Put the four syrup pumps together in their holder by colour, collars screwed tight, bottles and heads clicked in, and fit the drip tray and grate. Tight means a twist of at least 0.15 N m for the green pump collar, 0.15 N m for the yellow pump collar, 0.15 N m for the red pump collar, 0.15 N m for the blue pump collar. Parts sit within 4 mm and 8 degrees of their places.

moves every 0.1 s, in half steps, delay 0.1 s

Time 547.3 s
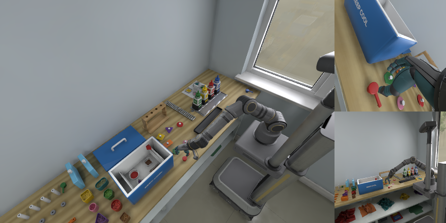C548 R509747375500600500406500534047t512509604i520569606m506569606e596667404

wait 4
R501498504
hold
R501498504
hold
hold
R513516501498502501500t500503500m499499499
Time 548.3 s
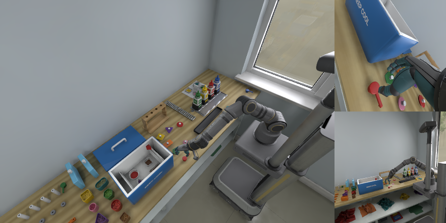C548 R509748375500600500406500533047t512509604i520569606m506569606e596667404

R525536498t501508500i500497500m499496499e498502501
R525546498t500503500i500498500m500497500
R517546500500502500500t500505500i500497500m500498500
R508542499t500498500
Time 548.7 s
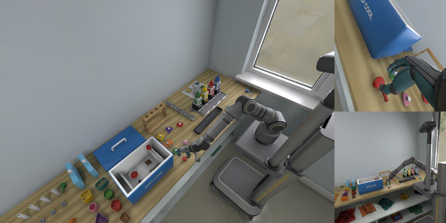C548 R512754374500600500406500534040t513514604i520567606m505566605e596667404

R504538500
R503524501t500498500
hold
hold
